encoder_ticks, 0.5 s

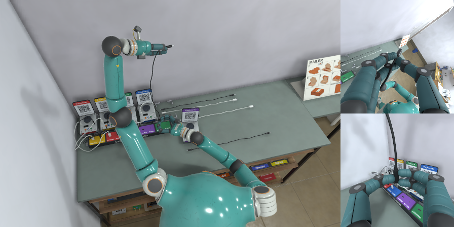R joints 67 4 -43 103 -154 36 -75, 438 291 280, 34 94 1, 94 -34 0, 5, tips 0 -13 129, 12 9 130, -12 9 131. L joints 148 68 -41 46 -77 102 -57, 477 257 751, 61 -66 -44, -33 -72 61, 0, tips 0 4 145, 12 -9 147, -12 -1 145. Torso joints 436. Base. Camera -308 91 1388, 58 11 -80, 17 -99 -1
2815,2090,1558,3215,295,2456,1193,5,0,-13,129,12,9,130,-12,9,131,3737,2824,1579,2571,1177,3213,1395,0,0,4,145,12,-9,147,-12,-1,145,436,0,0,2048

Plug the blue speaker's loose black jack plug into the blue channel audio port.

2855,2126,1552,3203,315,2478,1173,0,0,-9,128,12,5,129,-12,4,128,3544,2939,1624,2811,1245,3149,1406,0,0,-15,134,12,8,139,-12,11,139,436,0,0,2048
